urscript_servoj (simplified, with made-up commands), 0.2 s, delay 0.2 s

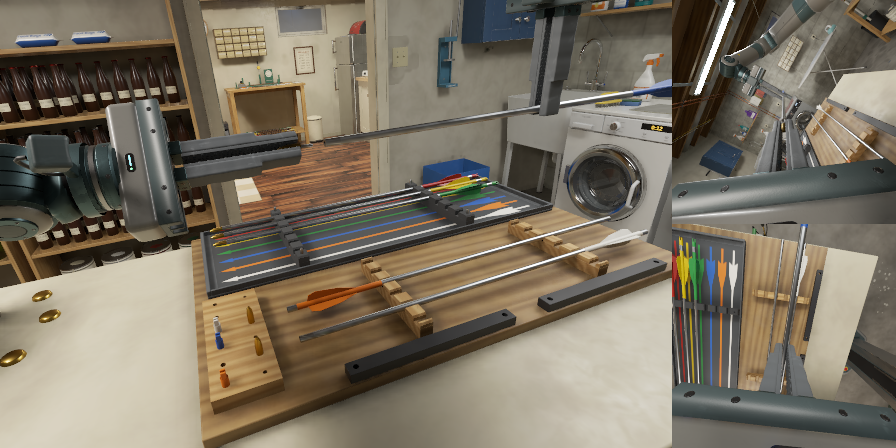R joints 139 61 -120 108 -65 97 145, 502 -400 284, -1 0 -100, -98 21 1, 8. L joints 117 24 -143 97 54 62 171, 579 -44 279, -21 -98 0, -60 13 -79, 7. Torso joints 711. Base. Camera 202 128 373, 78 -47 -42, -54 -84 -7
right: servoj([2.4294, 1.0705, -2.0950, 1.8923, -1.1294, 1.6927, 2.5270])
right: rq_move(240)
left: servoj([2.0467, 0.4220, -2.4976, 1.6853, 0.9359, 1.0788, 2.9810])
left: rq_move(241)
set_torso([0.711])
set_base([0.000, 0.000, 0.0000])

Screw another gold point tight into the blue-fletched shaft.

right: rq_move(254)
left: servoj([2.0355, 0.3947, -2.4663, 1.6971, 0.9641, 1.0363, 2.9631])
left: rq_move(255)
set_base([0.000, 0.000, -0.0002])
